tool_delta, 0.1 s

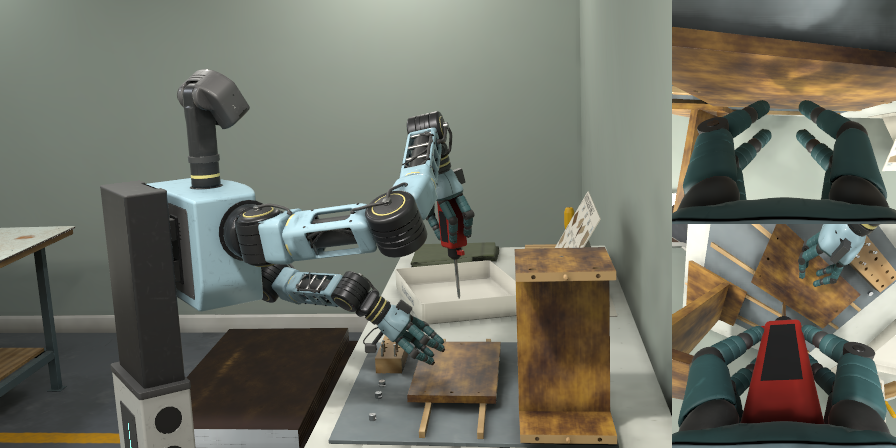R 216 412 1902, 21 98 6, -39 3 92, 35, tips 18 -27 129, 19 24 130, -19 25 130, -19 -25 130. L 169 681 1958, 78 63 -6, 7 0 100, 29, tips 19 23 131, 19 -23 131, -19 -22 131, -19 22 131. Base. Camera 770, -1 20 98, 100 6 0

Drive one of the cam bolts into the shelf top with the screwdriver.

R508557535501515508485t500530488i504455470m505456474r504545469 L505501505500500500501t500500500i500500500m500500500r500500500 B500500500
